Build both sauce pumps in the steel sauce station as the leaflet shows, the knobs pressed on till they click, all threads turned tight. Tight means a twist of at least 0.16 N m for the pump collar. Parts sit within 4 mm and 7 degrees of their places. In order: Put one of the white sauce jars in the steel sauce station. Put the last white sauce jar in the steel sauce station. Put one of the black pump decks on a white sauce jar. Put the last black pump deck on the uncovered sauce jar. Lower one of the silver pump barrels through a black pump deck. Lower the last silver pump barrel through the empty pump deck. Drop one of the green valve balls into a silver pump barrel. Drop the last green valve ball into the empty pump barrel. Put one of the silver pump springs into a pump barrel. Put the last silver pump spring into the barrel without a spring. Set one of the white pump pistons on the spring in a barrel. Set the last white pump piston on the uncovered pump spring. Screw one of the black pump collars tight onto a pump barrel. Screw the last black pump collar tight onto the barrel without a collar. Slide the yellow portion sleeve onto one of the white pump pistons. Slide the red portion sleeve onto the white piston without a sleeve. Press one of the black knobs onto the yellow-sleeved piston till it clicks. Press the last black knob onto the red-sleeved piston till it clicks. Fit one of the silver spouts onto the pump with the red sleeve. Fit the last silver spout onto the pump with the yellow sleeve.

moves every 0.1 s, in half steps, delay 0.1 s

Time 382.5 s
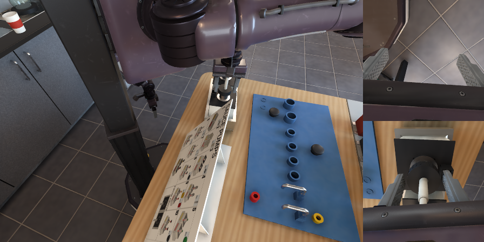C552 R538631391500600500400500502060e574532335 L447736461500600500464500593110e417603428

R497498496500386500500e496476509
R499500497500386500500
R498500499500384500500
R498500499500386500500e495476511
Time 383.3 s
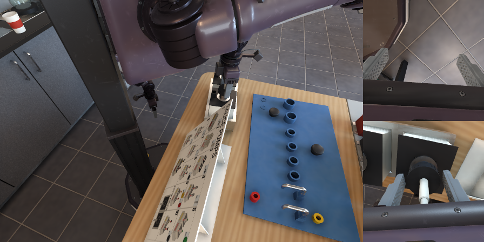C552 R538631391500600499525500403060e571521340 L447736461500600500464500593110e417603428

R498500499500384500500
R498498499502386501500e488470512
R499498497502386501500
R499498497500386500500
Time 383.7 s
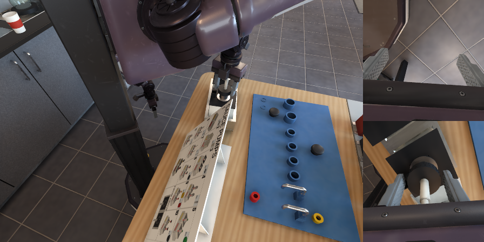C552 R538631391500600500591500458060e569515343 L447736461500600500464500593110e417603428

R498500499500386500500
R498500499500386500500e488476516
R499498497500386500500
R499498497500384500500e483472517
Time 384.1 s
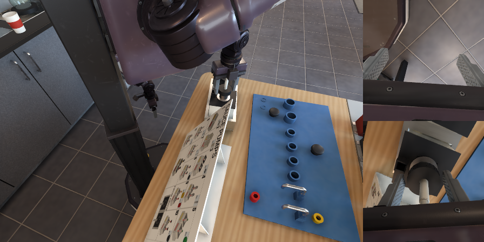C552 R538632391500600500595500532060e567511345 L447736461500600500464500593110e417603428

R499500497500388500500
R498498499500406500500
R499498497500430500500
R499500497500462500500
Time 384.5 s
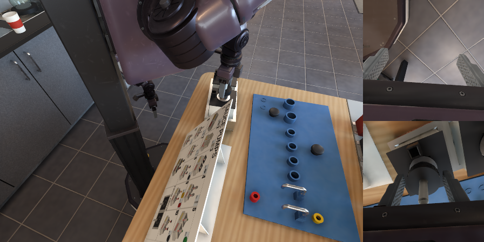C552 R538631391500600500542500591060e563506349 L447736461500600500464500593110e417603428

hold
hold
hold
hold
